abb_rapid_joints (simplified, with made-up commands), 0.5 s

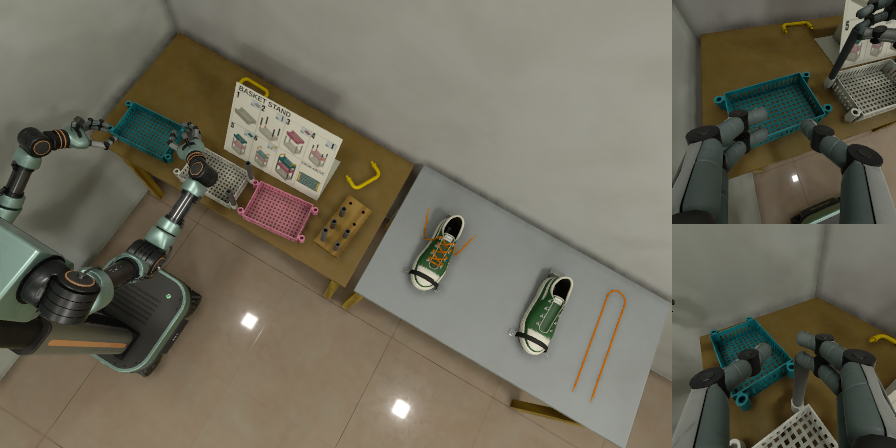R joints 24 -5 73 59 -63 18, 654 -13 197, 47 81 -35, 87 -50 2, 25, tips 0 -22 145, 12 21 147, -12 20 146. L joints -9 1 125 17 -68 72, 518 182 192, 72 -26 -64, -34 -94 0, 34, tips 0 26 145, 12 -25 146, -12 -25 147. Torso joints 722. Base. Camera 223 -735 1607, 29 6 -96, 50 -86 9
T_ROB_R: MoveAbsJ [23.7,-4.5,73.0,59.1,-63.4,17.8], v10, fine, tool0;
T_ROB_R: g_MoveTo 25.0;
T_ROB_R: Set_thumb [0.0,-21.8,145.3];
T_ROB_R: Set_index [11.5,20.5,146.7];
T_ROB_R: Set_middle [-11.5,20.0,146.1];
T_ROB_L: MoveAbsJ [-8.6,1.4,124.9,16.9,-68.3,71.8], v10, fine, tool0;
T_ROB_L: g_MoveTo 33.5;
T_ROB_L: Set_thumb [0.0,25.8,145.5];
T_ROB_L: Set_index [11.5,-25.0,146.5];
T_ROB_L: Set_middle [-11.5,-24.6,146.6];
Set_torso [721.9];
Set_base [0.0,0.0,0.0];

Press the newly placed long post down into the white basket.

T_ROB_R: MoveAbsJ [23.9,-4.1,67.6,61.1,-61.5,13.9], v60, fine, tool0;
T_ROB_R: g_MoveTo 26.3;
T_ROB_R: Set_thumb [0.0,-21.4,145.3];
T_ROB_R: Set_index [11.5,19.9,146.7];
T_ROB_R: Set_middle [-11.5,22.3,147.1];
T_ROB_L: MoveAbsJ [-7.8,1.3,124.1,16.7,-68.6,71.8], v10, fine, tool0;
T_ROB_L: g_MoveTo 33.4;
T_ROB_L: Set_thumb [0.0,25.9,145.5];
T_ROB_L: Set_index [11.5,-24.6,146.4];
T_ROB_L: Set_middle [-11.5,-24.7,146.5];
Set_torso [720.5];
Set_base [-0.1,0.0,0.0];
